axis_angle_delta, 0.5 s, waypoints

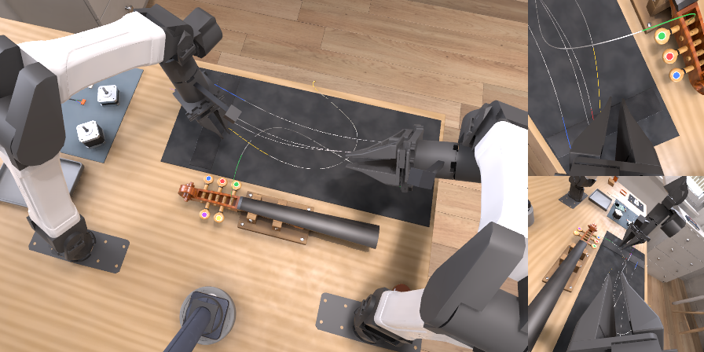R 290 -181 205, 5 90 -42, 72 26 65, 16. L 350 70 64, -12 -30 -95, -78 62 -10, 14. Camera 45 -99 758, 32 9 -94, 25 -97 0

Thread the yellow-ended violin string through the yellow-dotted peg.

right position: 0.0 0.0 0.0
left position: 3.0 -1.7 -3.4; rotation: -0.24 0.57 0.78 18.7
